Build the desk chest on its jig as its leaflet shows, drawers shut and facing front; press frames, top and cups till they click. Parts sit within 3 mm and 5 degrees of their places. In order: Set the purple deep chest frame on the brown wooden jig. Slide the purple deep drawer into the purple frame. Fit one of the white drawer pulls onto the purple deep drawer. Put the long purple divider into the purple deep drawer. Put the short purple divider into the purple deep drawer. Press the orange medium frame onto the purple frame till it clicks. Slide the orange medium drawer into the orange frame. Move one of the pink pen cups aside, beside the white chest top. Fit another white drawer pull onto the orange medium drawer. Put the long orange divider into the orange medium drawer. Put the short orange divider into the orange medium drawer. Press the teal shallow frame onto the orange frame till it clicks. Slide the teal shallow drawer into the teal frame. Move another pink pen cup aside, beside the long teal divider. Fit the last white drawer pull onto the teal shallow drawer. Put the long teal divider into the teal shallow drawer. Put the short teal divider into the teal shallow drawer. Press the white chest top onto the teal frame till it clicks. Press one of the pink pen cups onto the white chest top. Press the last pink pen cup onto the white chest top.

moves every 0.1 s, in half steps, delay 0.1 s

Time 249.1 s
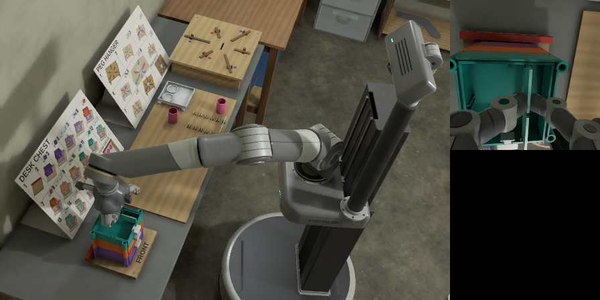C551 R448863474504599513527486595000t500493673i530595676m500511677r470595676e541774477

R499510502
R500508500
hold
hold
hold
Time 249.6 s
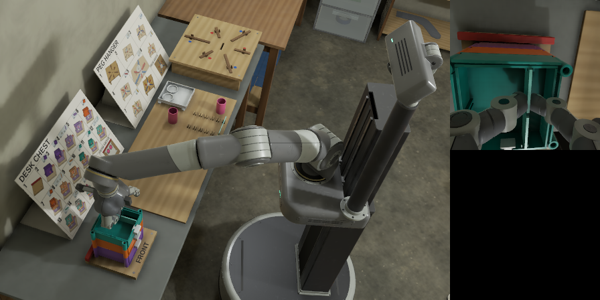C551 R448865474504599513527486595000t500493673i530595676m500511677r470595676e541775477

R500498500t500514493m500472485
R499498497t500501500m500499500
R499496497t500499500m500501500
R499492497t500498500m500502500
R499478497t500496499m500502499
R499462497t500492500i500508496m500504499r500509496
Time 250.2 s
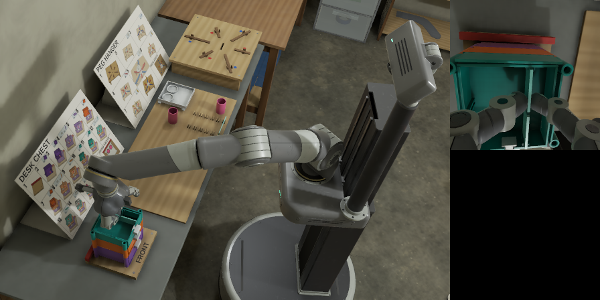C551 R447864473504599513527486595001t500490674i530595676m500515678r470595676e541775477

R504454501501502498500t500491501i500516491m500505500r500519490
R506456511501504498500t500492502i500517490m500503501r500522486
R517462533500510500500i500516490r500518487
R533468554500518500500t500497501i500512491r500512491
R549482577500526500500t500498501i500510492r500507494
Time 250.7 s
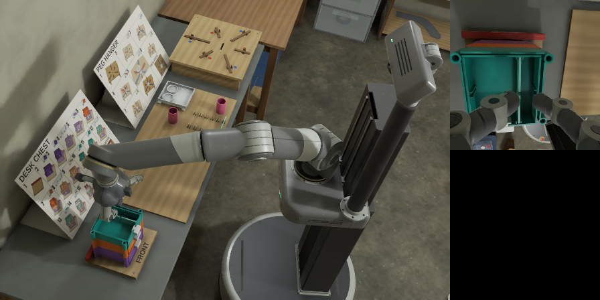C551 R450852478505599513533486593015t500481675i530615664m500519678r470619662e545767480

R559498596501532498500i500507494r500504497
R563512604501534498500i500505496r500502498
R564520605503536499500
R564524605503536499500e526474515
R563524604501534498500
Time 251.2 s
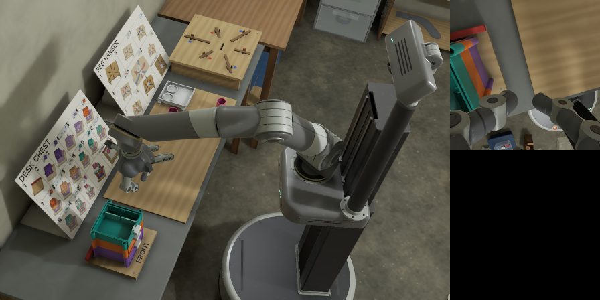C551 R467854505508599511560486578017t500479676i530625657m500519678r470624657e555755486

R563524604501534498500
R564524606503536499500
R564524605503536499500
R563524604501534498500
R563526604501534498500
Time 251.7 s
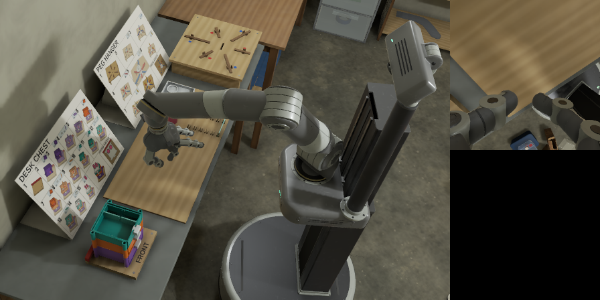C551 R485861534512599507583486554017t500479676i530625657m500519678r470624657e558750493

R563526604501534498500
R563524604503534499500
R564524605503534499500
R565524603501536498500
R563524604500536500500
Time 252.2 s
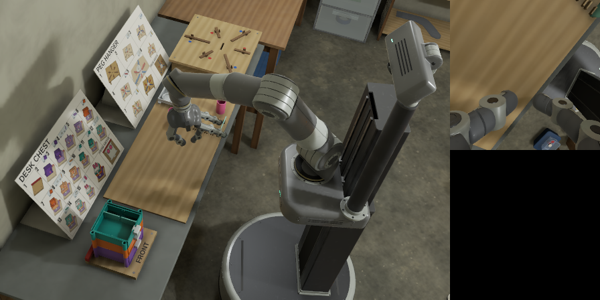C551 R503868563515599503596485523017t500479676i530625657m500519678r470624657e553750503

R562526606502534501500
R564524605503534499500
R565526603501534498500
R561528601500534500500
R554532592502530501500
